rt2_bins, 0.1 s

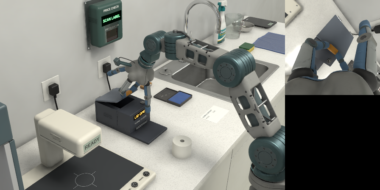R 550 535 155, 34 34 -88, 71 -71 0, 33, tips 0 -26 156, 104 0 153, 0 26 156, -104 0 153. Camera -666 665 819, 86 -13 -49, -15 -99 1

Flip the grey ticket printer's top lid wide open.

0 134 133 140 135 122 128 226 128 128 128 127 128 129 128 128 128 129 128 129
